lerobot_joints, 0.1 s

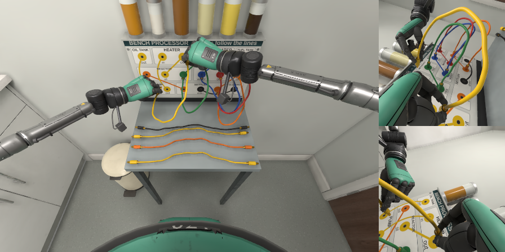R joints 76 43 -87 95 -21 1 62, 606 5 269, 71 37 -59, 4 82 56, 1, tips 12 36 125, 16 58 126, 7 45 63, -10 43 56, -22 42 51. L joints 45 50 -61 84 -23 24 47, 592 127 143, 68 -37 -63, -7 82 -56, 0, tips 6 -36 124, 17 -56 126, 6 -45 63, -10 -43 56, -22 -42 51. Torso joints 311. Base. Head 0 50. Camera 104 0 578, 59 0 -80, 0 -100 0
{"right_j1.pos": 76.4, "right_j2.pos": 43.0, "right_j3.pos": -87.1, "right_j4.pos": 94.8, "right_j5.pos": -21.0, "right_j6.pos": 0.7, "right_j7.pos": 62.2, "right_grip.pos": 1, "right_thumb_x.pos": 12.1, "right_thumb_y.pos": 35.8, "right_thumb_z.pos": 124.5, "right_index_x.pos": 15.7, "right_index_y.pos": 58.1, "right_index_z.pos": 126.0, "right_middle_x.pos": 6.8, "right_middle_y.pos": 44.7, "right_middle_z.pos": 62.7, "right_ring_x.pos": -10.2, "right_ring_y.pos": 42.7, "right_ring_z.pos": 56.0, "right_little_x.pos": -21.9, "right_little_y.pos": 41.7, "right_little_z.pos": 50.9, "left_j1.pos": 45.0, "left_j2.pos": 49.7, "left_j3.pos": -61.0, "left_j4.pos": 84.0, "left_j5.pos": -22.5, "left_j6.pos": 23.8, "left_j7.pos": 46.6, "left_grip.pos": 0, "left_thumb_x.pos": 6.4, "left_thumb_y.pos": -35.5, "left_thumb_z.pos": 123.5, "left_index_x.pos": 17.0, "left_index_y.pos": -55.7, "left_index_z.pos": 125.7, "left_middle_x.pos": 6.1, "left_middle_y.pos": -45.2, "left_middle_z.pos": 62.8, "left_ring_x.pos": -9.8, "left_ring_y.pos": -43.5, "left_ring_z.pos": 55.6, "left_little_x.pos": -21.7, "left_little_y.pos": -41.8, "left_little_z.pos": 50.7, "t1.pos": 310.8, "forward.pos": 0.0, "left.pos": 0.0, "turn_left.pos": 0.0, "pan.pos": 0.1, "tilt.pos": 50.0}

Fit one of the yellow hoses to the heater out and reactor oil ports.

{"right_j1.pos": 74.2, "right_j2.pos": 40.9, "right_j3.pos": -84.4, "right_j4.pos": 90.4, "right_j5.pos": -21.7, "right_j6.pos": 3.5, "right_j7.pos": 61.3, "right_grip.pos": 0, "right_thumb_x.pos": 15.9, "right_thumb_y.pos": 55.6, "right_thumb_z.pos": 117.1, "right_index_x.pos": 19.7, "right_index_y.pos": 38.9, "right_index_z.pos": 118.8, "right_middle_x.pos": 6.7, "right_middle_y.pos": 44.5, "right_middle_z.pos": 62.9, "right_ring_x.pos": -10.3, "right_ring_y.pos": 42.9, "right_ring_z.pos": 55.9, "right_little_x.pos": -21.5, "right_little_y.pos": 41.5, "right_little_z.pos": 51.3, "left_j1.pos": 45.8, "left_j2.pos": 47.1, "left_j3.pos": -60.6, "left_j4.pos": 79.7, "left_j5.pos": -22.4, "left_j6.pos": 26.4, "left_j7.pos": 45.5, "left_grip.pos": 0, "left_thumb_x.pos": 13.4, "left_thumb_y.pos": -50.5, "left_thumb_z.pos": 118.5, "left_index_x.pos": 18.0, "left_index_y.pos": -42.7, "left_index_z.pos": 120.7, "left_middle_x.pos": 6.1, "left_middle_y.pos": -45.1, "left_middle_z.pos": 63.0, "left_ring_x.pos": -9.9, "left_ring_y.pos": -43.7, "left_ring_z.pos": 55.5, "left_little_x.pos": -21.2, "left_little_y.pos": -41.6, "left_little_z.pos": 51.3, "t1.pos": 310.9, "forward.pos": 0.1, "left.pos": 0.0, "turn_left.pos": 0.0, "pan.pos": 0.1, "tilt.pos": 50.0}
